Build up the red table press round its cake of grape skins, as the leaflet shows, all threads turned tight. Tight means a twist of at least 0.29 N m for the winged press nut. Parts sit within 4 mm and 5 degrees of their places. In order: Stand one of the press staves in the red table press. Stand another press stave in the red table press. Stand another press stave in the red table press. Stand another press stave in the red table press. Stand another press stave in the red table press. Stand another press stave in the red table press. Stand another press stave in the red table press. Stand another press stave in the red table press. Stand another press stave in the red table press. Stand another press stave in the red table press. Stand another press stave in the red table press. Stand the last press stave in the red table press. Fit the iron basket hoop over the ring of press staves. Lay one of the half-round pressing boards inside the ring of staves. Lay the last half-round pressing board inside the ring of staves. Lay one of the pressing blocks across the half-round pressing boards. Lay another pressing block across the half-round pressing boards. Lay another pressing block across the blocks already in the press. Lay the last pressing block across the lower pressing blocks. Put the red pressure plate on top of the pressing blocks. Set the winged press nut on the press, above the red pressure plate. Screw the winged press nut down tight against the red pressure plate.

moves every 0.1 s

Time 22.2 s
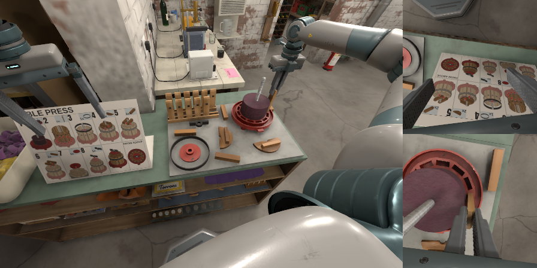C550 R589610409500600500599500517011e629538334 L416571321500600500410500457128e356516262

R499505499
R499505499
R500505499
R500505499e497498503
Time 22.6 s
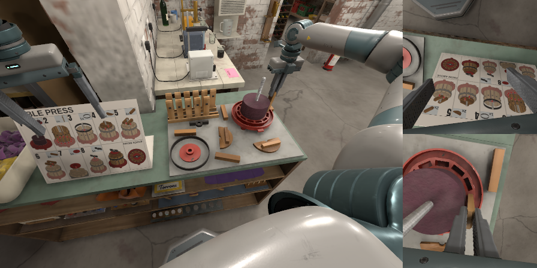C550 R589612409500600500599500517011e629539334 L416571321500600500410500457128e356516262

hold
R499501498
hold
hold
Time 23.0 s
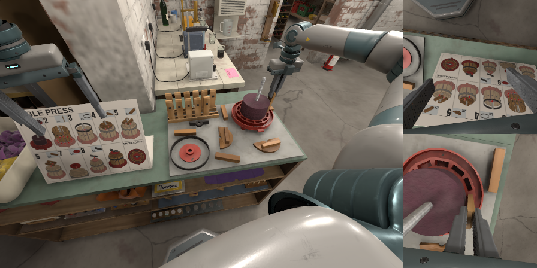C550 R589613409500600500599500517011e629538334 L416571321500600500410500457128e356516262

hold
R500500499500500500522
hold
hold
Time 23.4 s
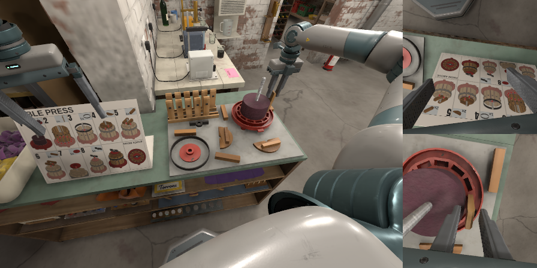C550 R589613409500600500599500516033e629538334 L416571321500600500410500457128e356516262

hold
R499491498
R499479498
R496466501500502500500
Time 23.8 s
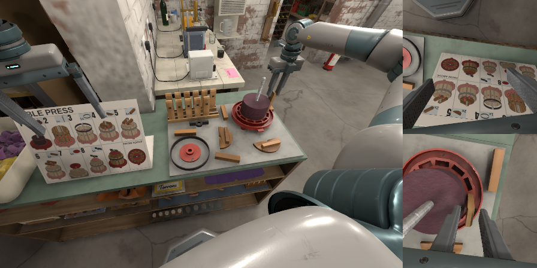C550 R589610409500600500599500516033e629538334 L416571321500600500410500457128e356516262

R491455506500505500500
R481458516500510500500
R469470527500516500500e463476529
R457484533500522500500
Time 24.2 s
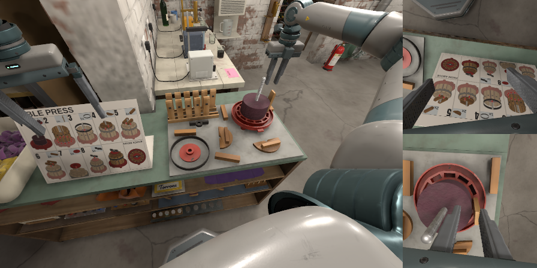C550 R582598416500600500600500503033e623533339 L416571321500600500410500457128e356516262

R449496532500527500500
R443502523500530500500
R439506512500533500500
R437506502501534500500
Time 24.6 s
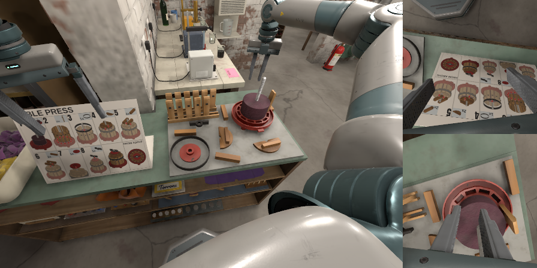C550 R563599423500600499595500468033e608528349 L416571321500600500410500457128e356516261

R436507493501535500500
R437507487501535500500e468491515
R437507482500535500500
R438506479500534500500
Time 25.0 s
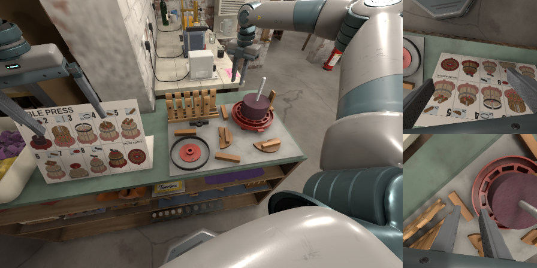C550 R542602420500600500575500433033e598525354 L416571321500600500410500457128e356516262

R439506478500534500500
R439507477500534500500
R439507477500534501500e462492512
R442507478500532501500
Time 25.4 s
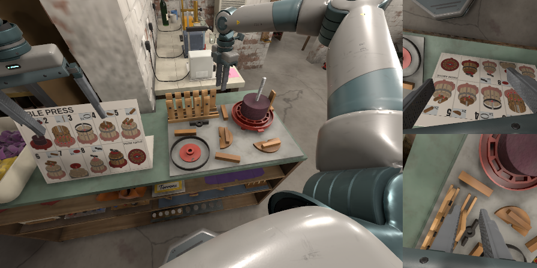C550 R521605413500600500543500410033e587522358 L416571321500600500410500457128e356516262

R447508480500530501500
R458509484500524500500
R471509488500516500500
R484508493500509500500
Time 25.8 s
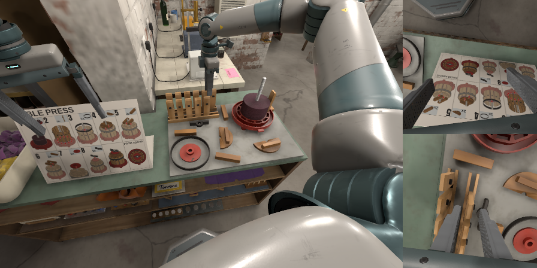C550 R508608408501600500519500402033e577520361 L416571321500600500410500457128e357516262

R493505496
hold
hold
hold
R500503499
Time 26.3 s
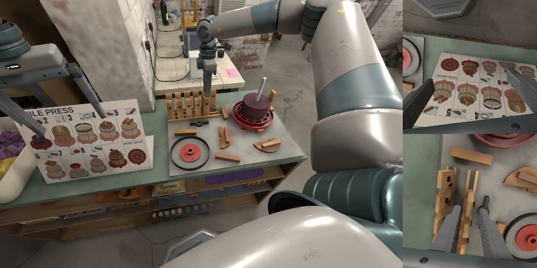C550 R507609408500600500517500401033e575521361 L416571321500600500410500457128e357516262

R500510499
R501519499501500501500
R501525499
R501525499
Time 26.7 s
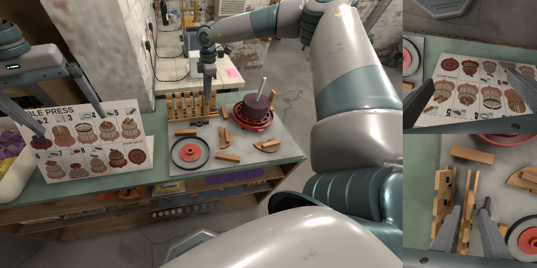C550 R507614408500600500517500401033e576523362 L416571321500600500410500457128e357516262

R500520498
R500512499
hold
hold
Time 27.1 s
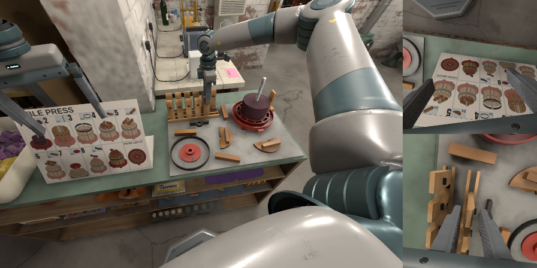C550 R507620408500600500517500401033e575526362 L416571321500600500410500457128e357516262

R500499499500500500467
hold
hold
hold
hold
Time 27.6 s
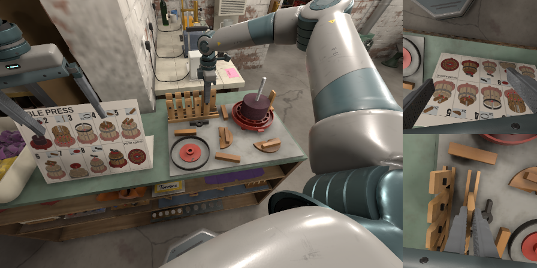C550 R507620408500600500517500401011e575526363 L416571321500600500410500457128e357516262

hold
R500493498
R501485499
R503470499500498500500
R507458500500495500500e504482494
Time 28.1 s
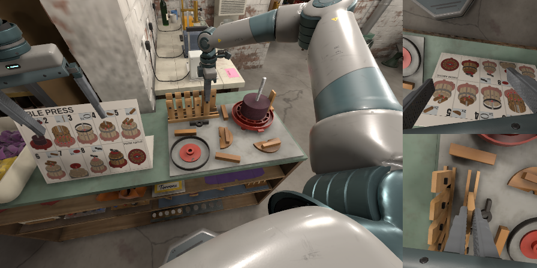C550 R507616408500600500517500401011e576525362 L416571321500600500410500457128e357516261

R516449501500488500500e512480491
R528448502500479500500e521482489
R541454504500469500500
R551463505500461500500
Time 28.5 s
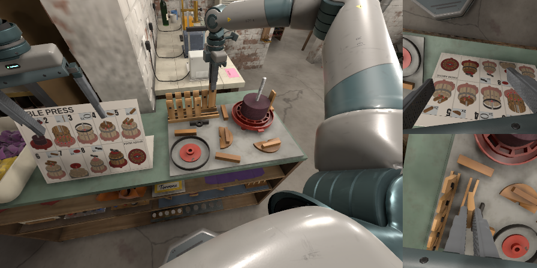C550 R515600409499600500538501407011e584518358 L416571321500600500410500457128e357516262

R558471507500456499500
R561474507500453499500
R562475507500452499500
R561475507500452500500
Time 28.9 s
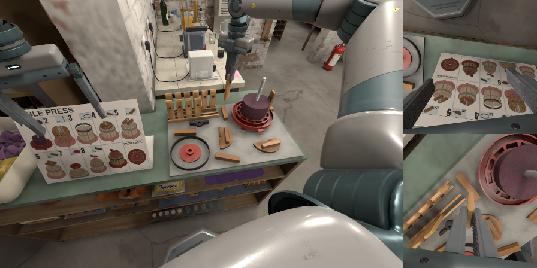C550 R535591412499600500579500439011e597520353 L416571321500600500410500457128e356516262

R561476507500452500500e530505485
R562476507500452499500e527503485
R561475507501452499500e525503485
R561475507501452499500e522503486
